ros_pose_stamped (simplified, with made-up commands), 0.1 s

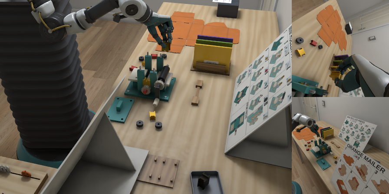R 576 -255 145, 44 -24 -86, 48 88 0, 14, tips 16 31 124, 24 60 125, 7 60 125, -10 40 59, -21 40 54. Base. Camera 522 -1340 720, -2 79 -61, 100 1 -1
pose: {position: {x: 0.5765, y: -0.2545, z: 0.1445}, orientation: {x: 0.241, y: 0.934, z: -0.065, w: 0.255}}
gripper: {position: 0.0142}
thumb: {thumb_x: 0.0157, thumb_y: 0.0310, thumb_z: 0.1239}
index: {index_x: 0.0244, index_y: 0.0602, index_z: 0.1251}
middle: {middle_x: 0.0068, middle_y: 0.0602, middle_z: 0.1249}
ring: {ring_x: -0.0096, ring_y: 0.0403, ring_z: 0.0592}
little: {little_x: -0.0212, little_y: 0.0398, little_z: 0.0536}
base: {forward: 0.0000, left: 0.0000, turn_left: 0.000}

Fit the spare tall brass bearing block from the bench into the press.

pose: {position: {x: 0.5457, y: -0.2814, z: 0.1694}, orientation: {x: 0.164, y: 0.952, z: -0.046, w: 0.255}}
gripper: {position: 0.0000}
thumb: {thumb_x: 0.0168, thumb_y: 0.0470, thumb_z: 0.1183}
index: {index_x: 0.0227, index_y: 0.0517, index_z: 0.1224}
middle: {middle_x: 0.0060, middle_y: 0.0522, middle_z: 0.1214}
ring: {ring_x: -0.0097, ring_y: 0.0408, ring_z: 0.0581}
little: {little_x: -0.0209, little_y: 0.0402, little_z: 0.0530}
base: {forward: 0.0001, left: -0.0002, turn_left: 0.000}
